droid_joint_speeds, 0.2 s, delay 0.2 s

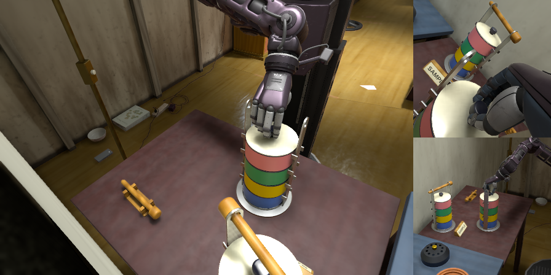R joints 122 6 -110 92 81 -63 84, 528 106 232, 5 3 -100, 99 15 6, 16, tips 12 24 104, 18 51 106, 3 54 105, -10 46 102, -23 48 92. Torso joints 533. Base. Camera 915 219 564, -59 -45 -67, -55 83 -7

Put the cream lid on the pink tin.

[0.00, 0.00, 0.00, 0.00, 0.00, 0.00, 0.00, 0.51, 0.005, -0.053, 0.000, -0.002, 0.068, -0.005, -0.001, 0.058, 0.001, 0.000, 0.077, 0.000, -0.005, 0.057, 0.005, 0.000, 0.000, 0.000, 0.00]
